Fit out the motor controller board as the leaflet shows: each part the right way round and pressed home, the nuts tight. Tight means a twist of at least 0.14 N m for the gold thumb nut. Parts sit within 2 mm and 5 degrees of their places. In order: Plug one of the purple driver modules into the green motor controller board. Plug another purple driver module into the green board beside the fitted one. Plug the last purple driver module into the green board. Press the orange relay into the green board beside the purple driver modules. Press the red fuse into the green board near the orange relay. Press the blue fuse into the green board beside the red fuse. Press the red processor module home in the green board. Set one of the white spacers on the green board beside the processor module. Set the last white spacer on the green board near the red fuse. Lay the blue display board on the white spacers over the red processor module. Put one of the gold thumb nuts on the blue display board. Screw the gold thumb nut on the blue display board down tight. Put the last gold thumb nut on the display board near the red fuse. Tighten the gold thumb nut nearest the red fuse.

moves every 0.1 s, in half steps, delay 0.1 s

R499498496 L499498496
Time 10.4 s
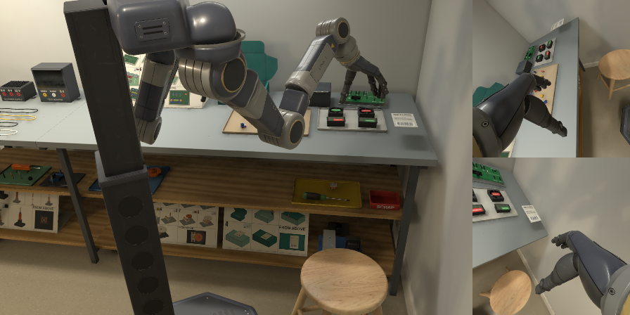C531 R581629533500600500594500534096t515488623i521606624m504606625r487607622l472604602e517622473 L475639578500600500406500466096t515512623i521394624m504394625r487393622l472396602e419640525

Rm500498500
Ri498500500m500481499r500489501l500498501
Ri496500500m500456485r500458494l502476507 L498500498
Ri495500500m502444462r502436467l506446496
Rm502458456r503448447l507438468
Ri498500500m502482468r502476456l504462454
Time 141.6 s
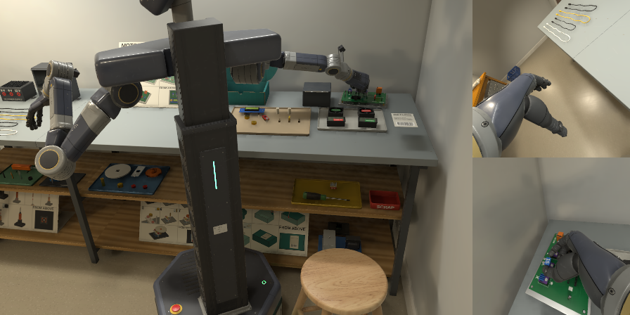C531 R624681686517574565597500475013t515527624i516566625m507543574r490540566l478539559e513633660 L324659578500600500596500472096t515512623i521394624m504394625r487393622l472396602e352661513

R502506498502500500500i499501500
hold
hold
R500500500t500505500i500498501
Ri500497501
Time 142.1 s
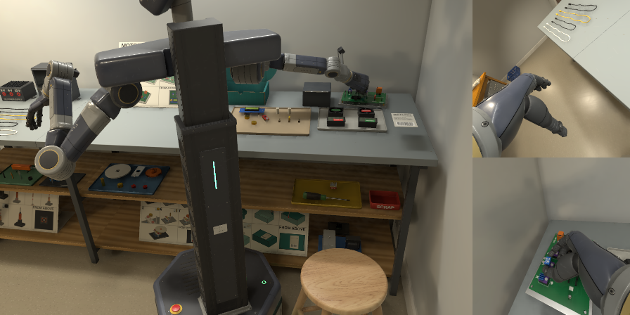C531 R624682686517573566597500476013t515527624i515565625m507543574r490540566l478539559e513634659 L324659578500600500596500472096t515512623i521394624m504394625r487393622l472396602e352661513

Rt500505500i500496500
R500498498t500505500i501493500
Rt500501499i500497499
Rt500507497i501491497m500500499r500500499l501501499
Rt501514495i502486494m500500497r500500497l501501498
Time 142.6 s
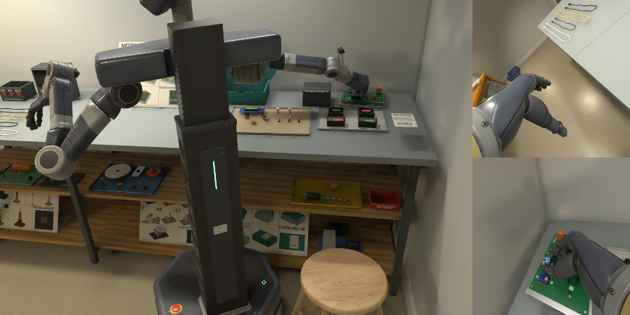C531 R624682686517573566597500475007t515531625i515562626m507543574r490540566l478539559e513634660 L324659578500600500596500472096t515512623i521394624m504394625r487393622l472396602e352661514

Rt502519494i503483494l501501497
Rm500500497r500500497
Rt501514495m500500497r500500497l500500498
R500500498t500508497m500500497r500500497l500500498
R500496498m500500497r500500497l500500498
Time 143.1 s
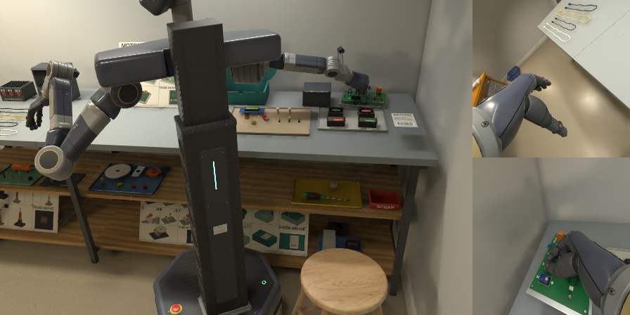C531 R624681686517573566597500475000t517540622i517552623m507543569r490540561l479540556e513634660 L324659578500600500596500472096t515512623i521394624m504394625r487393622l472396602e352661513

R500490498t500506498i501494498m500500497r500500497l500501498
R500484498t499500500i500499500m500500497l500501498
R500478498i500500499m500500497r500501498l500501498
R502476498t499503500i500497500m500500497l500501498
R502480498t500505499i501495499m500501498r499501499
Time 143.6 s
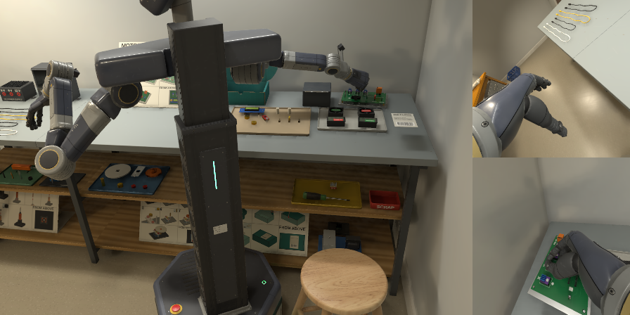C531 R624678687517573566597500475000t516539622i517552623m507543565r491541558l478541553e513632660 L324659578500600500596500472096t515512623i521394624m504394625r487393622l472396602e352661514

R502488498t499499502i499503502m499500510r500499509l500498507
Rt500500502i500501502r500499509
Ri500500502
Rt500503500i501497500
Rt500503499i500496499
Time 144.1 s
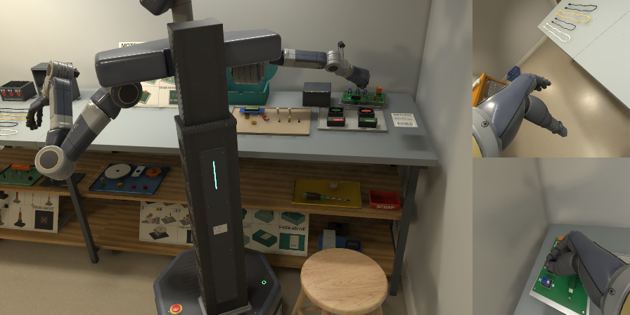C531 R624676687517573566597500475000t515540625i517554626m506543574r490540566l478539559e513631660 L324659578500600500596500472096t515512623i521394624m504394625r487393622l472396602e352661513

Rt500510497i501490496m500500498r500500498l501500499
Rt501516495i502484494m500500497r500500497l501501497
Rt500506498i501494498m500500497
Rt501504499i501496499m500500497r500500497l501500497
Rm500500497r500500497l500500498
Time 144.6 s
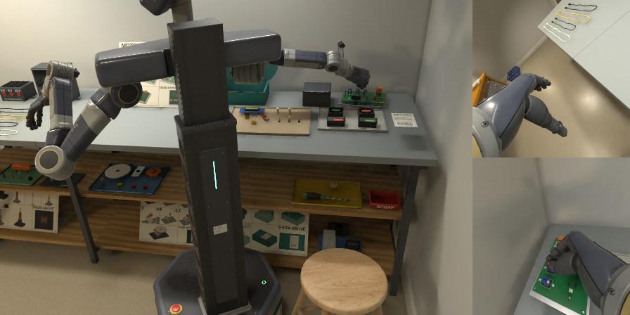C531 R624676687517573566597500475000t515541624i517552626m506543571r490540563l479540556e513631660 L324659578500600500596500472096t515512623i521394624m504394625r487393622l472396602e352661513

Rm500500497
Rr499501498l500501499
hold
R500496498t500504498
R499488496t500499499i500501500m500500501r500500501l500500501
R497476488t500490500i499510501m500500504r500500502l500499504
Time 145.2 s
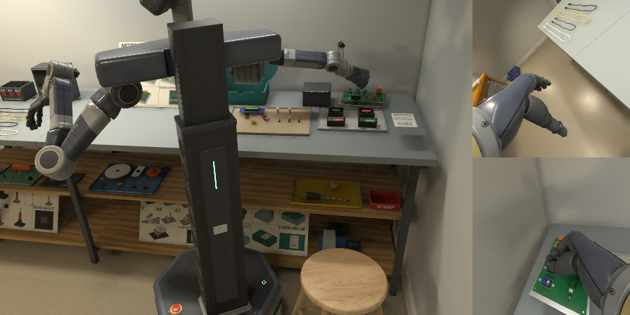C531 R624676687517573566597500475000t515541624i517552626m506544568r490541560l479541554e513630660 L324659578500600500596500472096t515512623i521394624m504394625r487393622l472396602e352661513

R490468463496500501500t500484500i498519501m500500506
R483466438492500502500i498515499r500500502l500499504
R475472424490500502500i499509499r500500502l500500502
R474478420489502504500r500500502e490484502
R478484429489502504500r500500502l501500501e493480504
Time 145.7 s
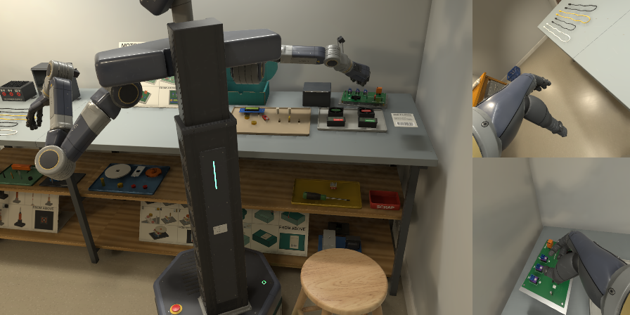C531 R620668675516576563597500475016t515525624i515568626m506544574r490540563l478539559e510628661 L324659578500600500596501472096t515512623i521394624m504394625r487393622l472396602e352661513

R483490442492500502500r500500502
R488494462494500501500
R495492478t500501500
R497498488
R501500494
